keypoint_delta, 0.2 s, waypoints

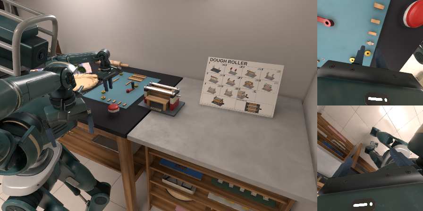R -282 439 521, 0 100 0, -83 -1 -55, 110. L -310 572 1135, 1 100 0, -46 0 -89, 30. Base. Camera 1573, 0 52 85, 100 0 0

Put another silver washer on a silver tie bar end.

R501500500499500501499500501 L493536502498500500498501500 B500500499
